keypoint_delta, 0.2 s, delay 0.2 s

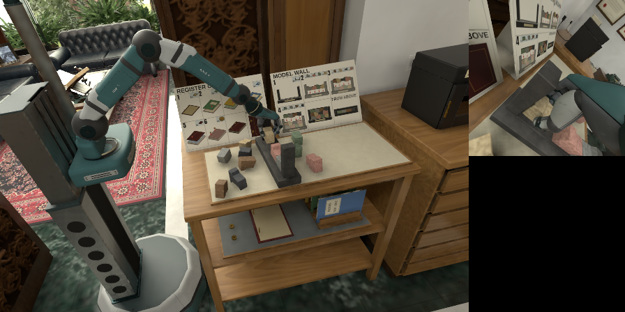R 83 631 1008, -1 100 2, 98 0 21, 31, tips 15 20 124, 25 67 126, 7 66 126. Base. Camera 733, -6 59 81, 99 11 0

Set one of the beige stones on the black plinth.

R499508502517501501488500496t501512498i499496499m500493498
